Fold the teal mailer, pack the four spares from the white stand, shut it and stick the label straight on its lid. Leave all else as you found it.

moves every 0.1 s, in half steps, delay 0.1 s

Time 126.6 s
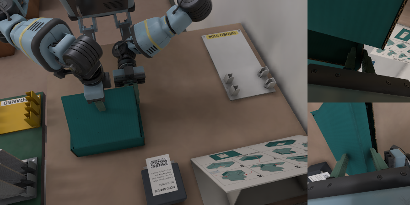C560 R458657342499600503483497598056e394611382 L484666347522507403597506523016e534621416

R499508498500502500500 L496496551
R498518504490500498500 L537490537502500499500
R498530510478498496500 L578484517505502496500e582488545
R496538514472498495500 L583480495511504485500e580472550
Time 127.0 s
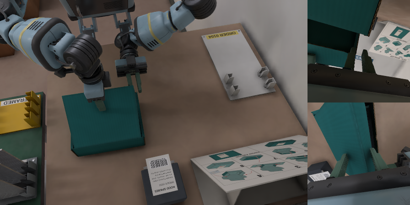C560 R458658343501600497482503598056e392611382 L487665357521508402598505521017e538620418

R495542515473498497500 L573484477519504476500e563470546
R496542517473498497500 L552482463522506470500e544468536
R495540512472500495500 L537486460525510471500
R495540510473500497500 L531490462523510472500
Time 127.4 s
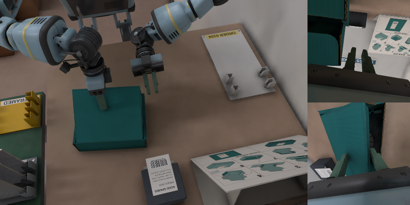C560 R457665346505597474482526595056e381614380 L501661352519518403598485516016e552613428

R495536507476500497500e479506500 L526490466519510473500e516476518
R495526504485500497500 L517494480513506481500e513498512
Le508502506
hold
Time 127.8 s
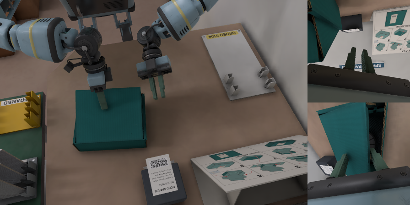C560 R457671348508591460483541590056e376615380 L506659347517527405594468508016e556608432

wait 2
L499502498
hold
L499502498
hold
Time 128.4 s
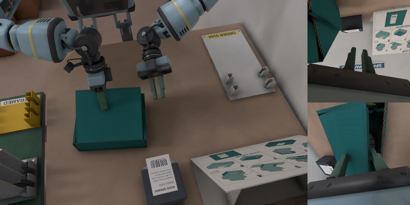C560 R457671348509591460483541590056e376615380 L505659346517527405594468508016e556609432

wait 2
R495512515515500505519 L508500485508508488514
R491518529531500508500 L516498470515514474500e504482507
R494520529539500508500 L517500464515516468500e501488504
R496518517540500510500 L512504465512518468500e498488501
